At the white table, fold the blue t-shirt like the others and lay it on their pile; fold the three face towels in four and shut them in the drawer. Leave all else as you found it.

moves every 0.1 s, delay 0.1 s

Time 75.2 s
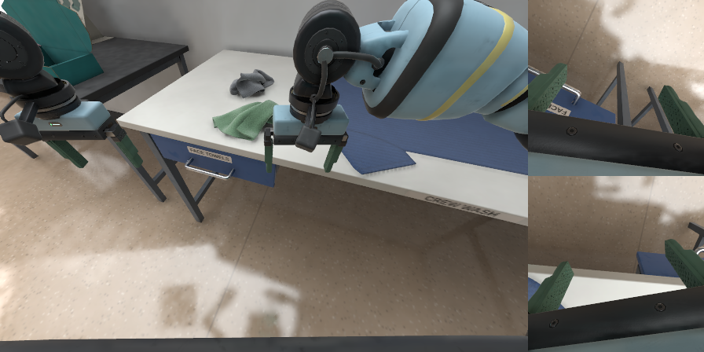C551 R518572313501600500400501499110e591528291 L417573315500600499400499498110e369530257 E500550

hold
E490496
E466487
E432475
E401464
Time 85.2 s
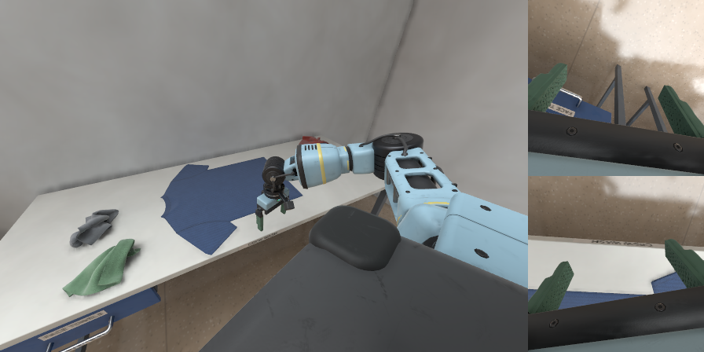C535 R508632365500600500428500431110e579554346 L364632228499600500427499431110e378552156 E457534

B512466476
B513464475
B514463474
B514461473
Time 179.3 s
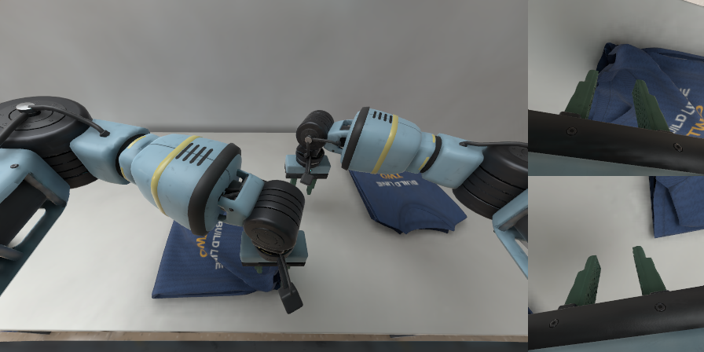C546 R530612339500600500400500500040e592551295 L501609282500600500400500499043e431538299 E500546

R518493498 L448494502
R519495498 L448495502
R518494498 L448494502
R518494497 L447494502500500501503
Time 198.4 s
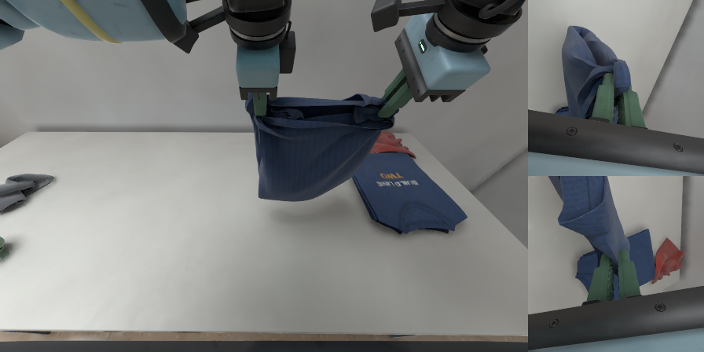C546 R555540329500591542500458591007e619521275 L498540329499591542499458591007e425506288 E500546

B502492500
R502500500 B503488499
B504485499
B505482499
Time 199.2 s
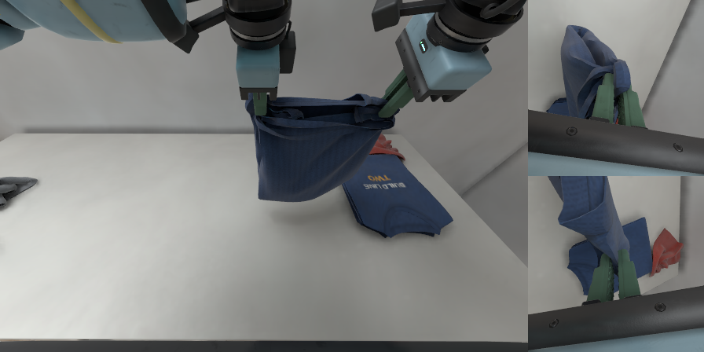C546 R555540329500591542500458591007e617521274 L498540329499591542499458591007e423506288 E500546

B508468498
B509467498
B509465499
B510463498
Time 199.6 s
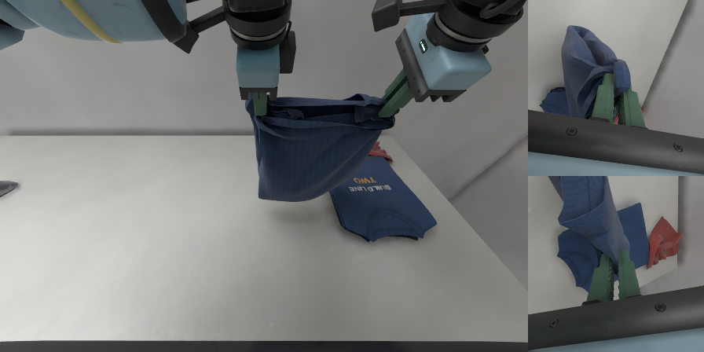C546 R555540329500591542500458591007e617521275 L498540329499591542499458591007e423506288 E500546

B510462498
B510461498
B510460498
B510460498
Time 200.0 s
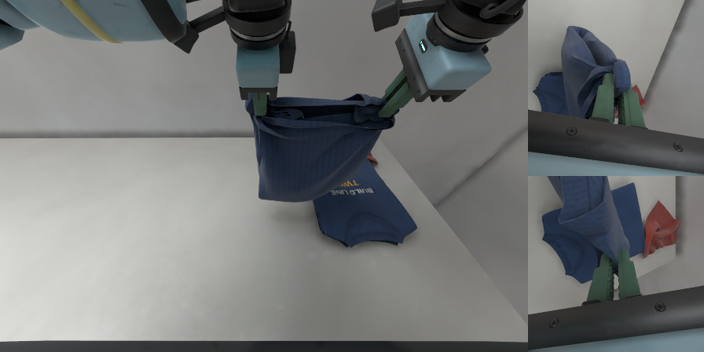C546 R555540329500591542500458591007e617521274 L498540329499591542499458591007e423506288 E500546

B511461498
B511461498
B510461498
B510462499
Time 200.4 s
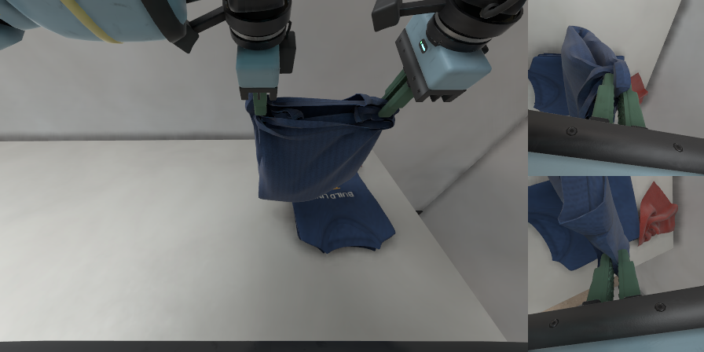C546 R555540329500591542500458591007e617521274 L498540329499591542499458591007e423506288 E500546

B509464499
B509466498
B509467498
B508469498
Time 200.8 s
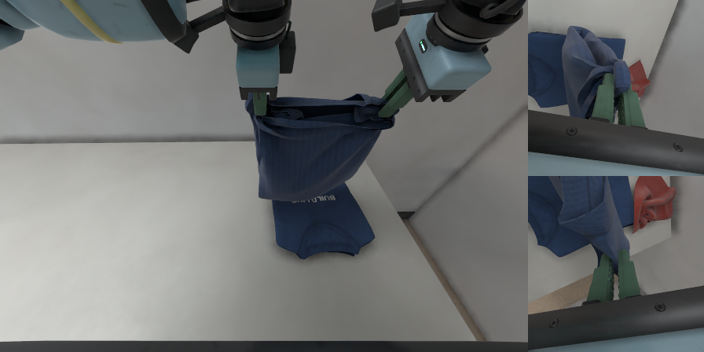C546 R555540329500591542500458591007e617521275 L498540329499591542499458591007e423506288 E500546

B507471499
B507474499
B506477499
B505480499
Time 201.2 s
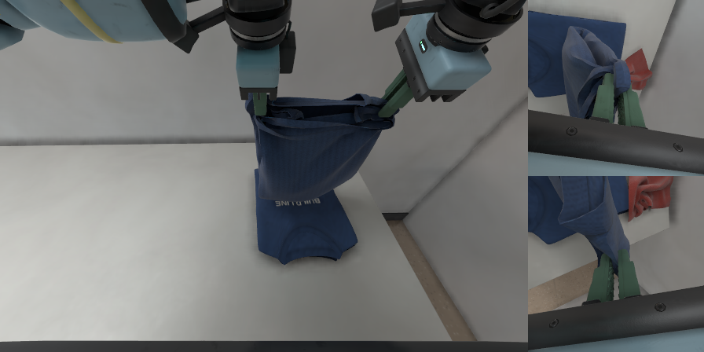C546 R555540329500591542500458591007e617521275 L498540329499591542499458591007e423506288 E500546

B505483499
B504486499
B503490499
B502493500
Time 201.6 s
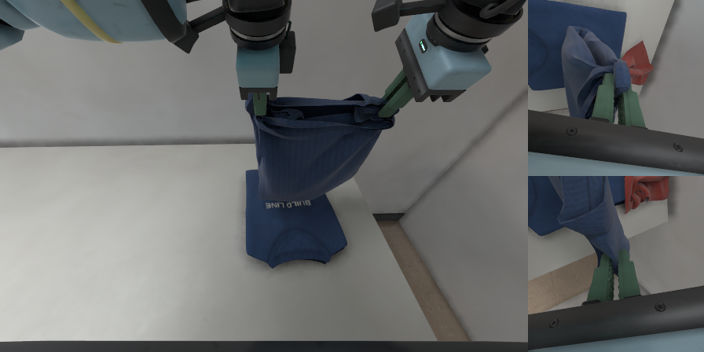C546 R555540329500591542500458591007e618521275 L498540329499591542499458591007e424506288 E500546

hold
hold
hold
hold
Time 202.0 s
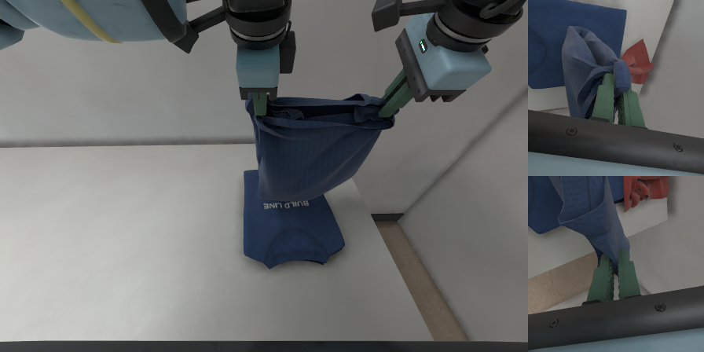C546 R555540329500591542500458591007e619521275 L498540329499591542499458591007e425506288 E500546

hold
hold
hold
R498499508501500500500 L498499507501500500500
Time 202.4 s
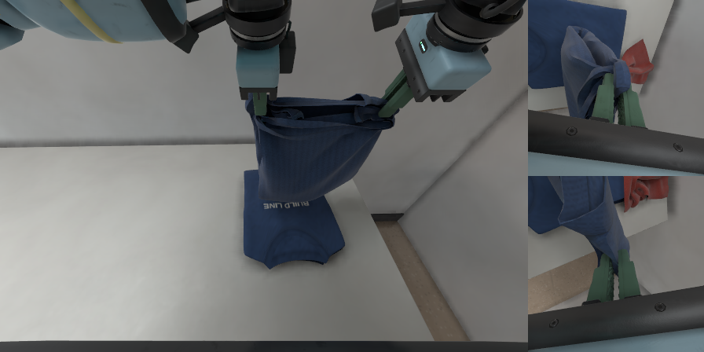C546 R555540329500591542500458591007e619521275 L498540329499591542499458591007e425506288 E500546

R496498516502499500500 L496499515502499500500
R495499521502499500500 L495499518502499500500
R495499520502499500500 L495498518502499500500
R495498520 L495498518
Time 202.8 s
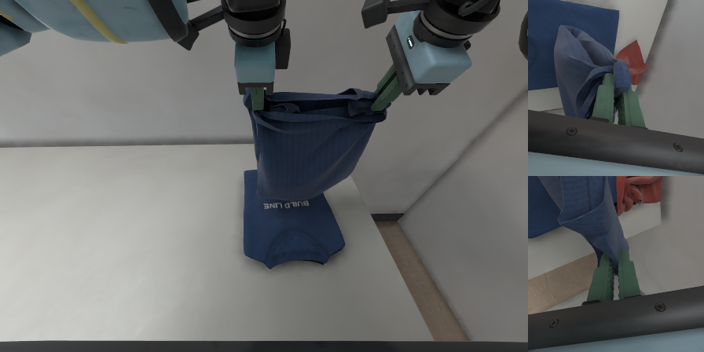C546 R553540336500590544498456590007e616521277 L496540335499590544498456590007e425507289 E500546

R495497519502499501500 L495498517502500500500
R495498520503499501500 L496498517503499500500
R496498520503499500500 L496498518
R496498520502499500500 L496498518502499500500
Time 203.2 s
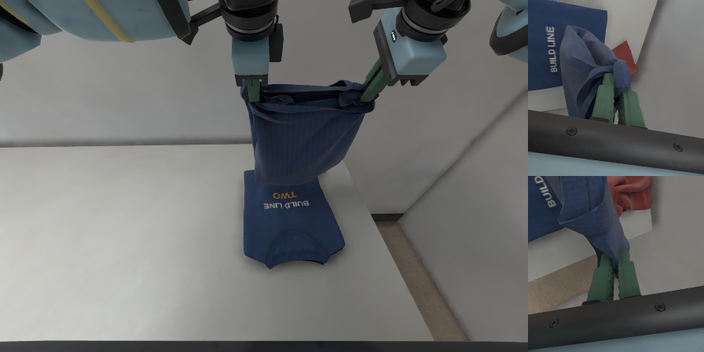C546 R551539344498588547497453588007e612521280 L494539342498588547497453588007e425508289 E500546

R495498520502499500500 L495498518502499500500
R495499519503499500500 L495498517503499501500e503499500
R496499519503500500500 L496499517e502499499
R497501520503500501500 L497501518504500500500
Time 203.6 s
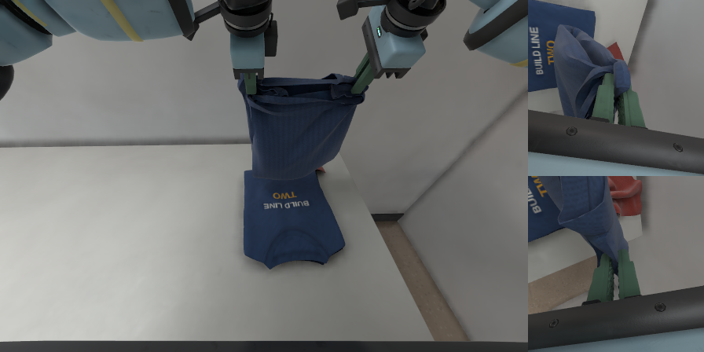C546 R550539353498587549495451587007e608521283 L492539350497587549496451587007e427508290 E500546

R498503522505500501500 L498504521505500500500
R499505522505500500500 L499505522505500500500
R500505522505500500500 L499504522505500500500
R500505522505500501500 L499504522505500500500
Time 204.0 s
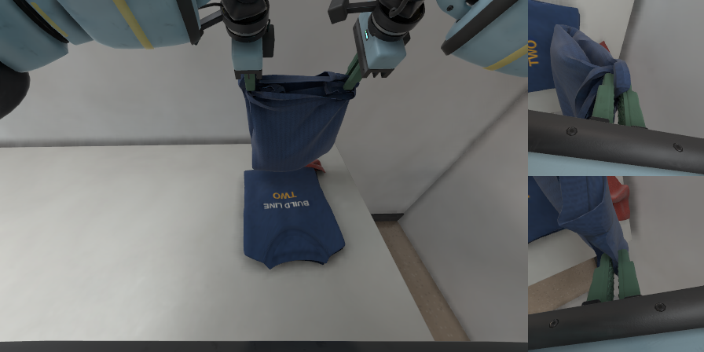C546 R549540362497584554495446584007e605523286 L492540359497584554495446584007e428510291 E500546

R499504521505500501500 L500505521505500501500
R499504522506501500500 L500505522506500501500
R500505520505501500500 L499504520505500500500
R500503512 L499503512503501500500
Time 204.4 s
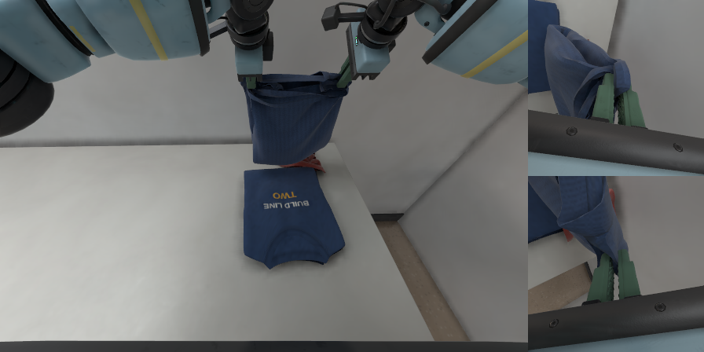C546 R548542371497580560496440580007e602525288 L491542368496580560496440580007e431513292 E500546

R500500504502500500500 L500501504
R500499500 L500499500501500500500
hold
hold
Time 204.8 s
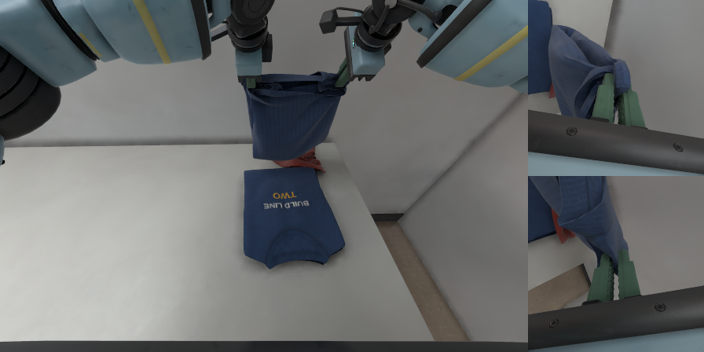C546 R548543373497579562496438579007e601526289 L491543370496579561496439579007e431514293 E500546

hold
hold
hold
hold
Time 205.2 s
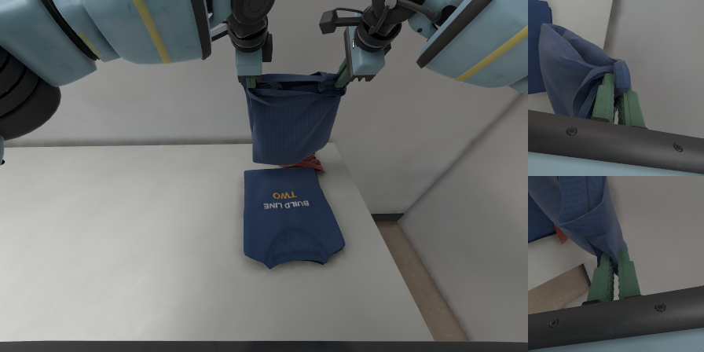C546 R548543373497579562496438579007e601526289 L491543370496579561496439579007e432514293 E500546

hold
hold
hold
hold
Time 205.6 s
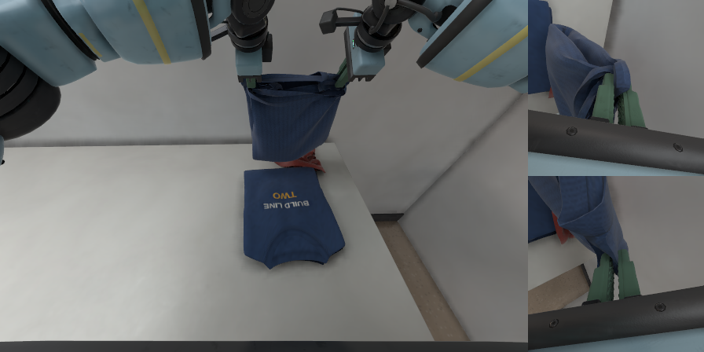C546 R548543373497579562496438579007e602526288 L491543370496579561496439579007e431514293 E500546

R497503496 L497503495
R495507492500499501500 L495507491501499500500e488498498
R494509490 L494509489
R495508491 L494508489
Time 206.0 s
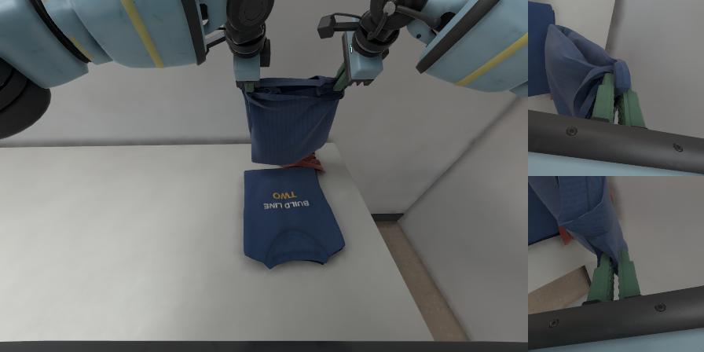C546 R547545371496579561495438579007e602526288 L490545368496578562495438578007e429514293 E500546

R495509491500499500500e504500498 L494509489
R495509491 L494509490500499500500
R496509492 L496510491
R499513493 L499513492
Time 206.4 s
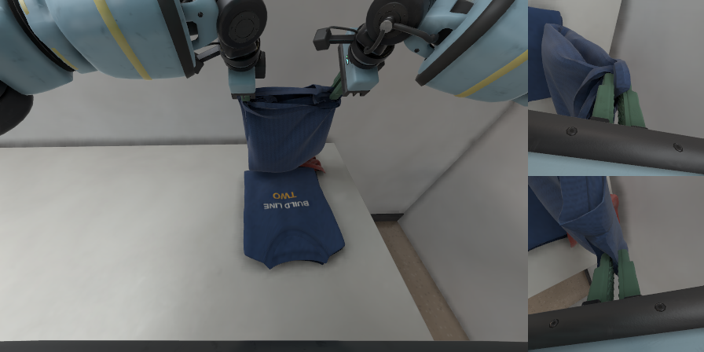C546 R545549367495579561494438579007e605527287 L487549363496578562494438578007e424515292 E500546

R501514493 L501514493
R501514493 L501513493
R501513493 L500513493
R501513492 L500514493
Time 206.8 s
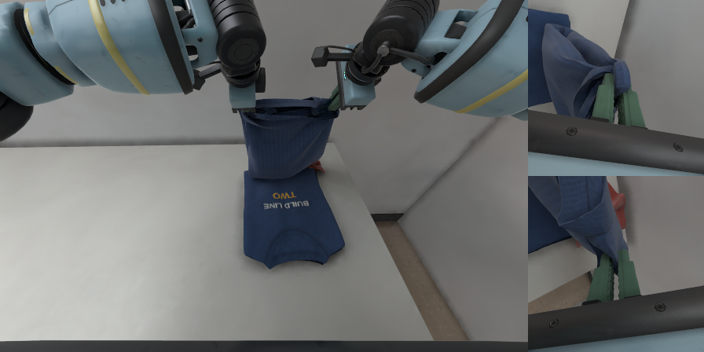C546 R545555364495579561494438579007e607530286 L488555360495578562494438578007e421517293 E500546

R501513492 L501514493
R500514493 L501513493
R501513492 L501512491
R501512490 L500512490e498501500
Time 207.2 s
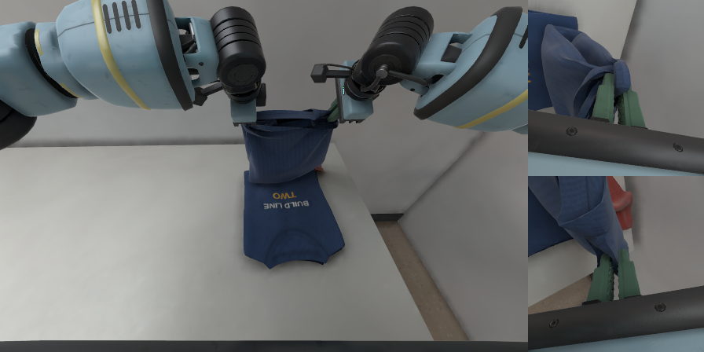C546 R545561361495579561494439579007e610533285 L488561357495578562494438578007e420519293 E500546

R501511489 L500512489e496500499
R501512489 L501511489
R501511489 L501511490
R501512490 L501512490
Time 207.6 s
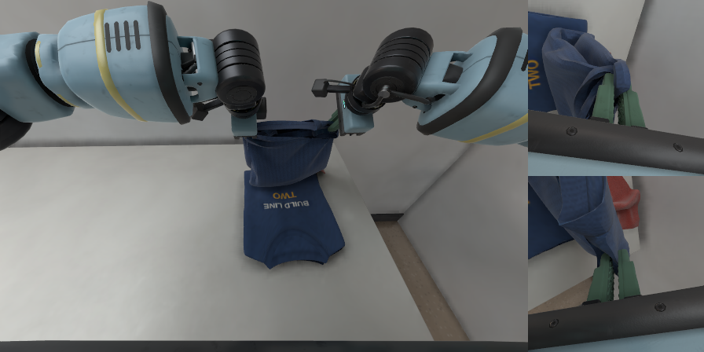C546 R545566357495579561494438579007e613535284 L488565352496578562494438578007e418520293 E500546

R501511490 L501512489
R501512489 L501512489
R501512489 L501511490
R501511490 L501511490499500500500
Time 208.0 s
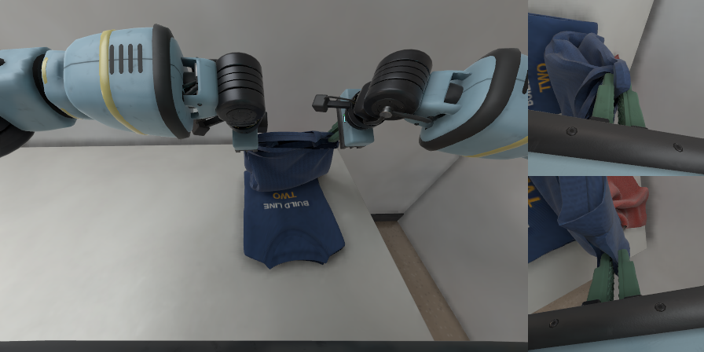C546 R546571352495579561494438579007e615538282 L489571348496578562494438578007e417522293 E500546

R501511490 L500512489
R501512489 L500512489
R501512489 L501512488
R502512488 L501512488
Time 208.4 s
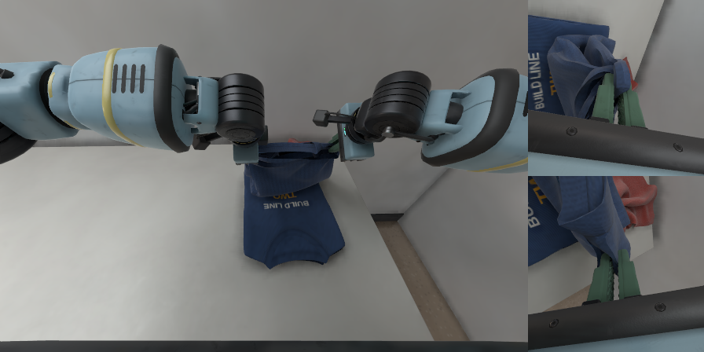C546 R546576347495579561494438579007e618540280 L489576343496579561494439579007e417524294 E500546

R502512488 L501512487
R502513488e505501495 L502512487e502501500
R501513488e506502495 L502513487500499500500
R502512488 L502512487
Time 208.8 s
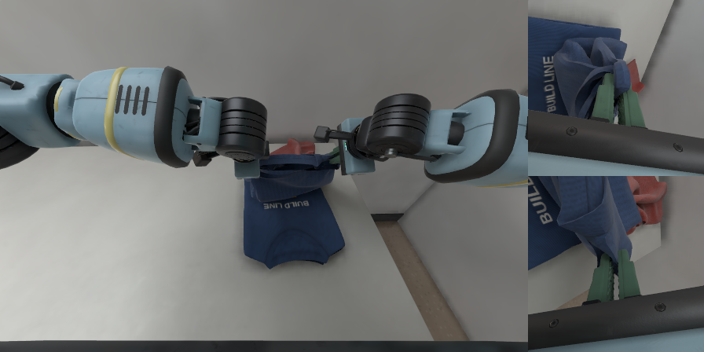C546 R547581342495579561494438579007e620542278 L490581338496579561494439579007e417526294 E500546

R502513488500499500500 L501513487
R501512488 L501512488
R501512488 L501513487
R501513487 L501513487
